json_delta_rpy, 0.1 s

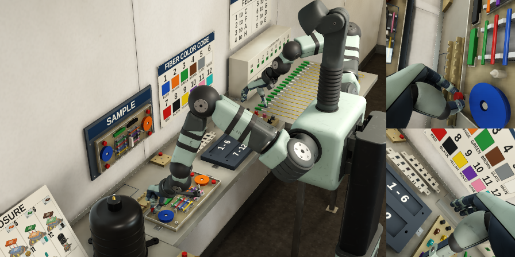R 428 -291 178, 0 1 -100, 100 0 0, 81, tips 13 -10 103, 18 89 104, 3 90 105, -11 90 102. L 506 299 33, 22 30 -93, -86 50 -5, 4, tips 12 -27 104, 14 -50 106, 6 -37 55, -9 -36 48. Base. Camera -364 1410 1194, 46 -72 -52, -85 -52 -2

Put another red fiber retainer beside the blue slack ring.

{"left": {"position": {"x": -0.3, "y": -0.1, "z": 1.7}, "grip": 0.00}}
